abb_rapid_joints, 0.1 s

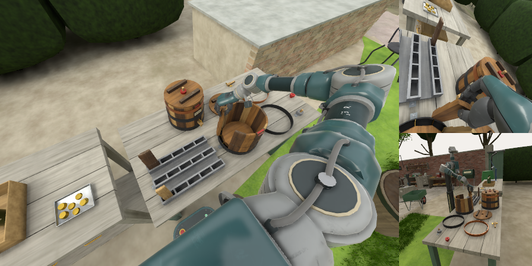R joints 77 79 -109 83 135 -39 -75, 472 -405 240, -1 2 -100, 64 77 1, 8, tips 14 34 125, 25 56 126, 6 58 125, -10 42 56, -22 41 51. Torso joints 899. Base. Head -31 58. Camera 112 -43 835, 45 -27 -85, -52 -85 0
MoveAbsJ [77.0,78.6,-108.5,83.2,134.6,-39.5,-74.8], vmax, fine, tool0;
g_MoveTo 8.3;
Set_thumb [14.4,33.7,124.6];
Set_index [24.9,55.9,125.9];
Set_middle [6.2,58.2,125.3];
Set_ring [-9.8,42.1,56.3];
Set_little [-21.7,40.9,51.4];
Set_torso [898.6];
Set_base [0.0,0.0,0.0];
Set_head [-31.4,57.8];

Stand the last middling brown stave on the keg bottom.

MoveAbsJ [75.6,78.3,-108.0,81.0,136.5,-38.2,-75.0], vmax, fine, tool0;
g_MoveTo 0.0;
Set_thumb [18.5,59.8,114.6];
Set_index [21.2,42.2,120.2];
Set_middle [5.4,47.0,119.6];
Set_ring [-10.1,41.5,56.4];
Set_little [-21.3,41.0,51.3];
Set_base [0.0,-0.1,0.0];
